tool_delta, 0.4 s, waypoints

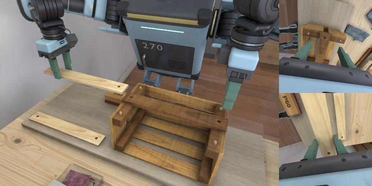R -253 340 599, 0 100 1, -39 1 -92, 44. L 216 276 389, 0 100 0, -40 -1 -92, 75. Base. Camera 538, 1 58 82, 100 -2 0

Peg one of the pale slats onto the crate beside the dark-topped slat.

R653456483500500501490 L500500500 B500500500
